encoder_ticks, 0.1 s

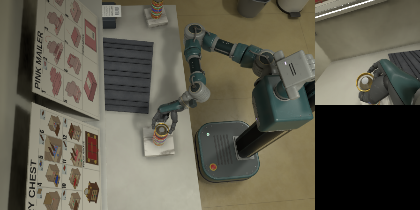R joints 76 38 -73 127 34 -75 126, 527 61 200, 27 71 -65, 93 -36 0, 37, tips 15 11 125, 15 81 126, 6 44 66, -10 42 58, -22 41 53. Torso joints 623. Base. Camera 687 458 1514, -11 -36 -93, -99 10 8
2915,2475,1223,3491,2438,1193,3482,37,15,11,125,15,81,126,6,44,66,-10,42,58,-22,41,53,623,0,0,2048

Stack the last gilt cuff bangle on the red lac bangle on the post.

2886,2482,1209,3494,2401,1213,3494,21,15,18,124,15,76,125,6,45,66,-10,42,58,-21,40,54,623,0,0,2048
